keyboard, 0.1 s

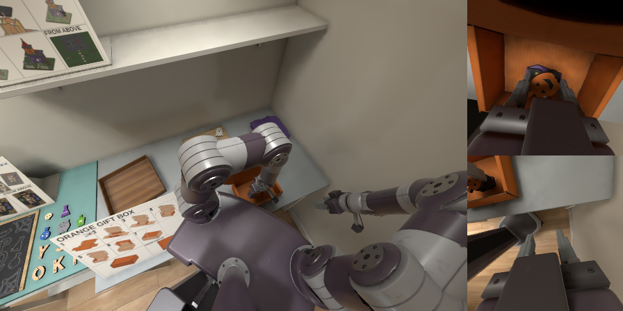R 391 700 174, -18 95 25, 91 7 42, 45. L 123 806 266, -6 99 10, 91 1 42, 57. Base. Camera 861, 0 86 51, 100 0 0

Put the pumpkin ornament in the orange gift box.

L> a1 f4 w1 x21
